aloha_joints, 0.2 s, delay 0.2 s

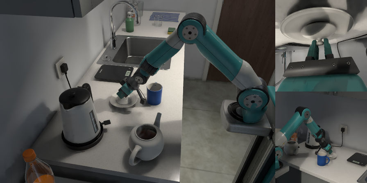R joints 9 43 105 6 -7 7, 795 -214 51, 60 -19 -78, 30 95 0, 19. Torso joints 721. Camera 541 650 720, 16 -79 -59, -98 -19 -1
[0.154, 0.751, 1.839, 0.098, -0.123, 0.129, 0.20, 0.721]

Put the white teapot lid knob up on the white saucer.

[0.154, 0.750, 1.839, 0.098, -0.122, 0.129, 0.45, 0.721]
